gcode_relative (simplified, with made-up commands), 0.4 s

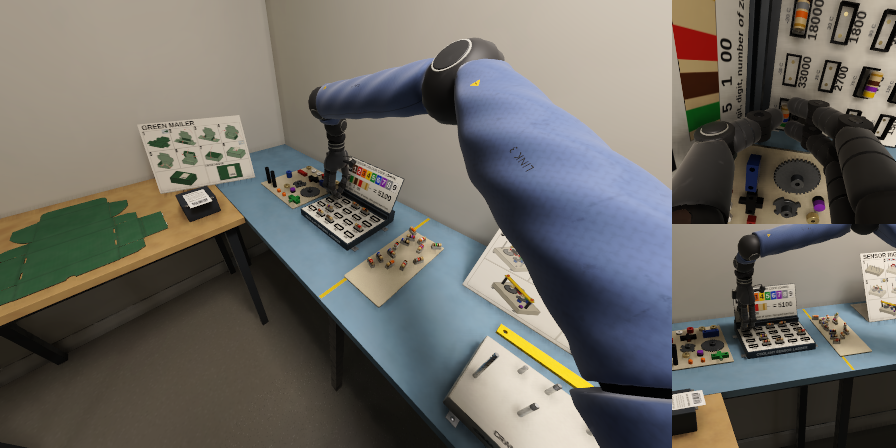R 955 136 60, 3 -3 -100, -82 57 -4, 2, tips 0 -12 175, 15 13 178, -15 11 178. Camera 143 12 539, 77 13 -62, 16 -99 0

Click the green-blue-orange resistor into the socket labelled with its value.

G91 G1 X-0.9 Y0.0 Z3.0 A0.0 B0.0 C0.0 S0.0
M100 (thumb) 0.0 -21.4 10.8
M100 (index) 0.0 20.0 8.2
M100 (middle) 0.0 19.4 8.7
